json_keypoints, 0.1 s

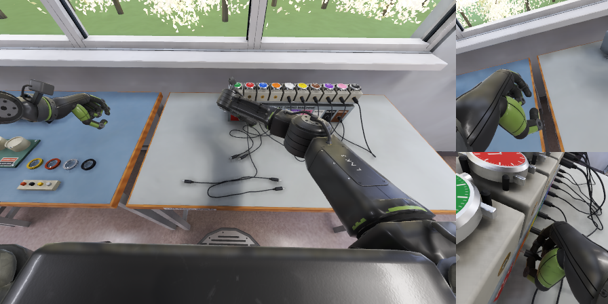R 640 -79 32, 36 5 -93, 4 -100 -4, 2, tips 18 34 106, 19 56 108, 7 45 62, -10 43 56, -22 42 51. L 467 416 193, 14 -40 -91, -98 -18 -8, 12, tips 17 -28 106, 17 -67 108, 6 -44 74, -10 -40 66, -21 -39 60. Base. Head 1 56. Camera 93 5 557, 56 1 -83, 2 -100 0
{"right": {"points": [596.7, -85.2, 144.1, 639.4, -68.3, 32.8, 640.2, -89.8, 31.9], "thumb": [17.8, 34.0, 105.9], "index": [18.6, 55.9, 107.7], "middle": [6.8, 45.3, 62.3], "ring": [-10.1, 43.1, 55.8], "little": [-22.1, 42.2, 50.7]}, "left": {"points": [449.3, 463.8, 301.5, 450.8, 413.0, 191.6, 482.5, 418.8, 194.1], "thumb": [17.3, -27.9, 106.4], "index": [17.4, -66.9, 107.5], "middle": [6.0, -43.7, 74.3], "ring": [-9.9, -40.2, 66.1], "little": [-21.0, -38.6, 59.8]}, "base": [0.0, 0.0, 0.000], "head": [0.021, 0.970]}

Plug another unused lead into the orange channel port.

{"right": {"points": [598.1, -85.1, 144.0, 641.0, -68.9, 32.7, 641.8, -88.8, 31.9], "thumb": [19.3, 42.0, 101.4], "index": [21.1, 43.9, 100.2], "middle": [6.8, 45.0, 62.5], "ring": [-10.6, 42.7, 55.4], "little": [-21.7, 42.1, 50.6]}, "left": {"points": [450.1, 463.9, 301.1, 451.5, 413.1, 191.2, 483.3, 418.9, 193.7], "thumb": [17.4, -27.8, 106.4], "middle": [6.5, -43.1, 73.9], "ring": [-10.0, -40.3, 65.3], "little": [-20.6, -38.6, 60.0]}}
